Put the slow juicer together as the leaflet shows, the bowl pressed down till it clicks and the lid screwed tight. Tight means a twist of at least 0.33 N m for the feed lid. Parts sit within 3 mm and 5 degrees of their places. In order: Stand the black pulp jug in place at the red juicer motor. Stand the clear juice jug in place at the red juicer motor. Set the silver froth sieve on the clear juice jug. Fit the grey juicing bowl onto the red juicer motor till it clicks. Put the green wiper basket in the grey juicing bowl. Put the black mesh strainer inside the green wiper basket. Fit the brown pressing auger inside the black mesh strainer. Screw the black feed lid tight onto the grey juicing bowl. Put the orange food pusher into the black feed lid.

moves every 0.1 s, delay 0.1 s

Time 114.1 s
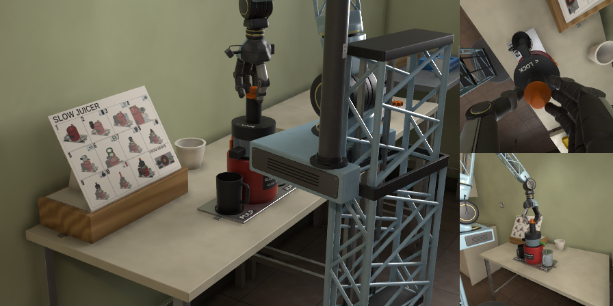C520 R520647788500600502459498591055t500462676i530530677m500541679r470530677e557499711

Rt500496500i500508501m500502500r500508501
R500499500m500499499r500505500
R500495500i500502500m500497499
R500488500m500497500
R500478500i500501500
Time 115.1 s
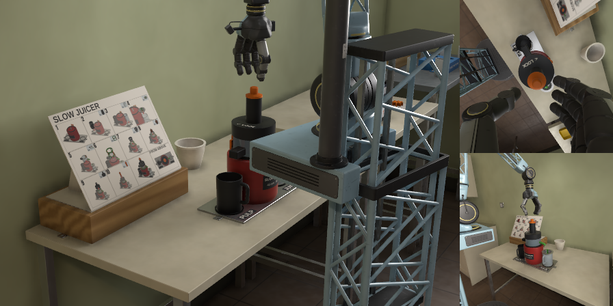C520 R520627788499600502459498591060t500457676i530540678m500541678r470540678e567496702

R500475500
R500485500
R500494500
hold
hold
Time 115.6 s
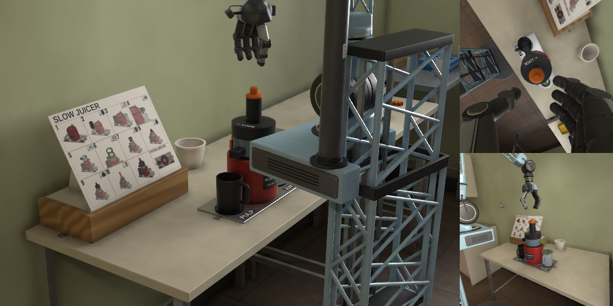C520 R520617788500600502459498591060t500457676i530540678m500541678r470540678e572496697

hold
hold
hold
hold
hold
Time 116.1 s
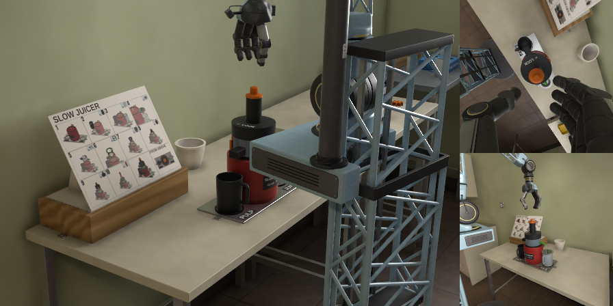C520 R520617788500600502459498591060t500457676i530540678m500541678r470540678e572496697

hold
hold
hold
hold
hold
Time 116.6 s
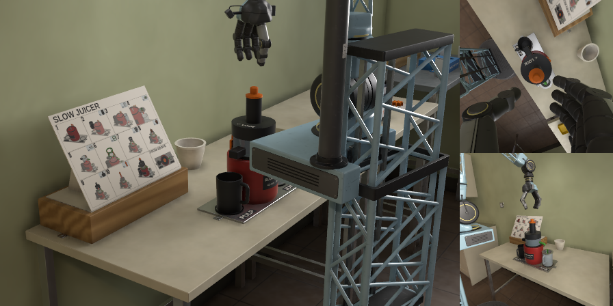C520 R520617788500600502459498591060t500457676i530540678m500541678r470540678e572496697

done
